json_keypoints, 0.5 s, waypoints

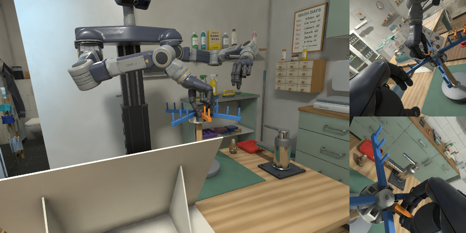R 554 148 244, 15 3 -99, 14 99 5, 7, tips 14 35 124, 23 57 125, 7 57 125, -10 43 56, -22 41 51. L 444 376 322, 22 -27 -94, -60 72 -35, 40, tips 15 -19 125, 24 -74 125, 6 -74 125, -10 -40 66, -21 -39 59. Base. Camera 1178 -178 402, -92 32 -23, 34 94 -5
{"right": {"points": [536.1, 144.6, 362.4, 551.8, 134.6, 243.1, 555.6, 161.1, 244.4], "thumb": [14.2, 35.1, 123.8], "index": [23.3, 57.1, 124.5], "middle": [6.9, 56.7, 125.2], "ring": [-10.2, 42.7, 56.1], "little": [-22.1, 41.4, 50.6]}, "left": {"points": [417.4, 408.2, 434.7, 425.8, 397.3, 311.8, 461.6, 354.5, 332.5], "thumb": [15.2, -19.5, 124.5], "index": [23.9, -74.1, 125.3], "middle": [6.5, -73.9, 125.0], "ring": [-9.8, -40.1, 66.2], "little": [-21.5, -39.4, 59.3]}, "base": [0.0, 0.0, 0.000]}

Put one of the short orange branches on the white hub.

{"right": {"points": [538.3, 148.8, 362.6, 555.3, 146.4, 243.5, 554.6, 166.4, 244.6], "thumb": [14.4, 52.6, 117.6], "index": [22.4, 49.6, 121.8], "middle": [5.8, 45.9, 120.1], "ring": [-10.3, 42.9, 56.1], "little": [-21.5, 41.5, 51.0]}, "left": {"points": [417.5, 408.3, 434.5, 425.9, 397.3, 311.7, 461.6, 354.6, 332.3], "thumb": [15.0, -19.5, 124.5], "index": [24.4, -74.3, 125.3], "middle": [5.7, -74.2, 125.7], "ring": [-9.8, -40.4, 65.6], "little": [-21.3, -39.4, 59.3]}, "base": [0.1, 0.1, 0.000]}
